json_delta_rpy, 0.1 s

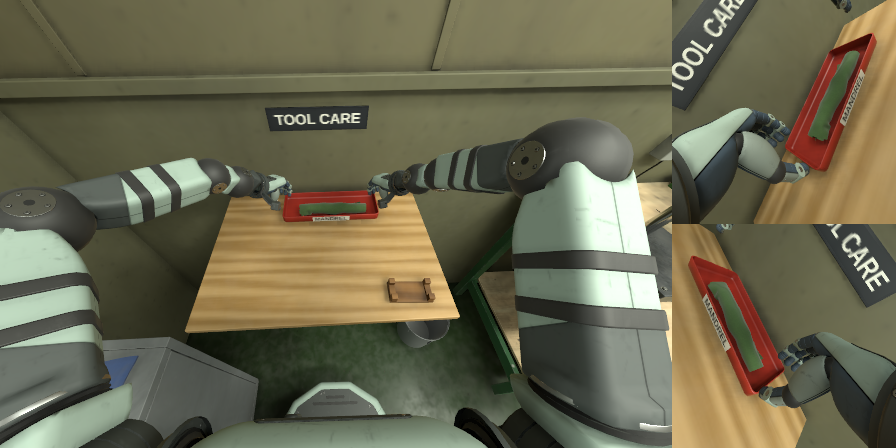R 652 -140 127, 13 5 -99, 90 42 14, 45, tips 13 11 104, 17 68 106, 3 68 105, -11 68 102. L 650 148 130, 13 -6 -99, -90 41 -15, 46, tips 13 -10 105, 18 -68 105, 3 -69 105, -10 -68 102. Base. Camera 135 -2 626, 64 -2 -77, -3 -100 0

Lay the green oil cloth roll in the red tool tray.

{"right": {"position": {"x": -0.5, "y": 0.1, "z": 0.3}}, "left": {"position": {"x": -0.4, "y": 0.0, "z": 0.1}}}
